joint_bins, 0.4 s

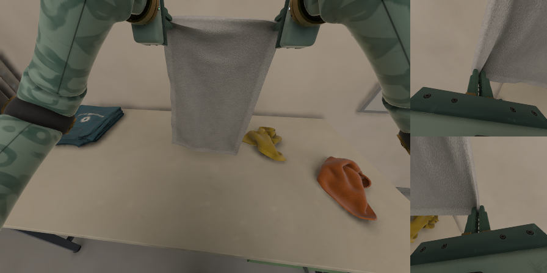R joints 102 23 -51 111 72 -125 10, 580 -107 1338, 97 3 -22, 22 0 97, 4. L joints 99 27 -45 114 74 -129 7, 575 151 1340, 98 1 -22, -22 0 -98, 4. Torso joints 295. Base. Head 7 40. Camera 168 10 1340, 76 9 -64, 12 -99 0

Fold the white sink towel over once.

128 129 128 128 128 128 128 4 128 127 128 128 128 128 128 8 128 125 211 129 128 128
